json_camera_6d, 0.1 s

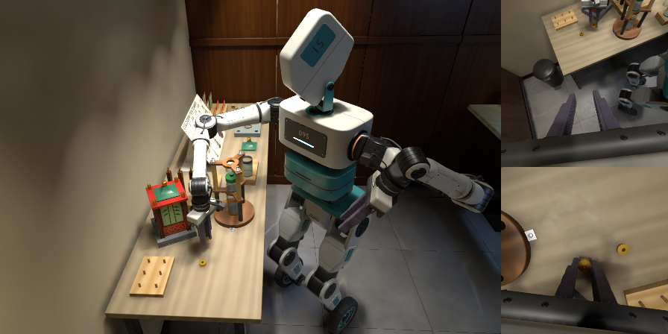R -177 285 1397, 3 83 56, -48 50 -72, 25. L 266 156 991, -45 64 63, 32 -54 78, 36. Base. Camera 1060, -3 -83 -56
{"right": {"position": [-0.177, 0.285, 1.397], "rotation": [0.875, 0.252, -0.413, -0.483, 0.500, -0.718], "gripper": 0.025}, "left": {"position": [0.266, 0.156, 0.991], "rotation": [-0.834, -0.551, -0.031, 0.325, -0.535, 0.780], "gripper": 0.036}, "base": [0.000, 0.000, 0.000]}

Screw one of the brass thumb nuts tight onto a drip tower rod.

{"right": {"position": [-0.172, 0.241, 1.376], "rotation": [0.931, 0.185, -0.316, -0.365, 0.529, -0.766], "gripper": 0.010}, "left": {"position": [0.267, 0.156, 0.991], "rotation": [-0.834, -0.551, -0.031, 0.325, -0.535, 0.780], "gripper": 0.036}, "base": [0.000, 0.000, 0.000]}
